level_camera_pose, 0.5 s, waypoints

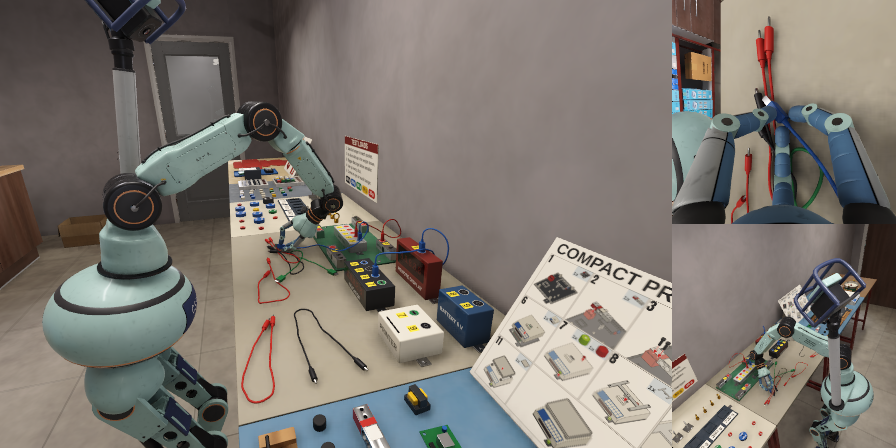R -187 482 1166, -67 73 16, 71 69 -18, 18, tips 0 -19 147, 15 6 146, -15 6 146. Base. Camera 499, 0 33 94, 100 1 0
R453621541433573516571569482018t500500500i500500500m500500500 B500500500

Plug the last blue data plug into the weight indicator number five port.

R453622542433573516571568482019t500503500i497502501m503502501
